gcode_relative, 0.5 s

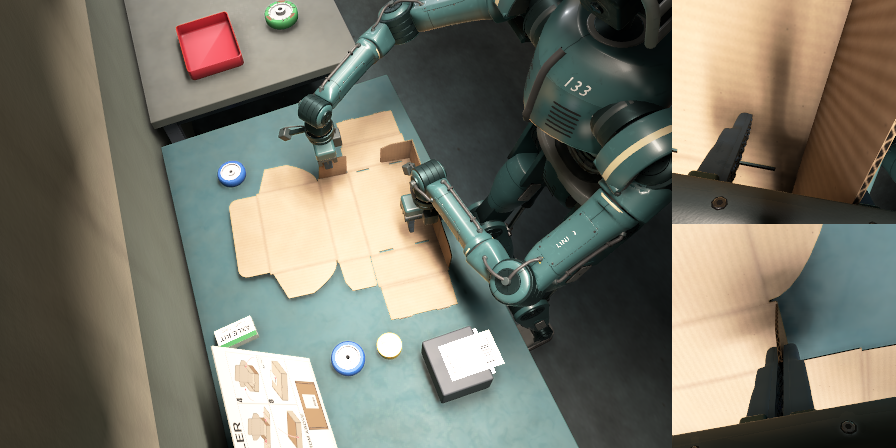R 527 -237 71, -3 -2 -100, -7 -100 2, 2. L 351 -18 14, 2 0 -100, -100 9 -2, 55. Base. Camera 636 627 1290, -6 -49 -87, -95 28 -10

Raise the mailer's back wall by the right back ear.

T1 G91 G1 X-47.0 Y3.7 Z9.8 A-0.3 B-9.8 C0.4 S4.0
T2 G91 G1 X0.0 Y0.0 Z0.0 A0.0 B0.0 C0.0 S55.3
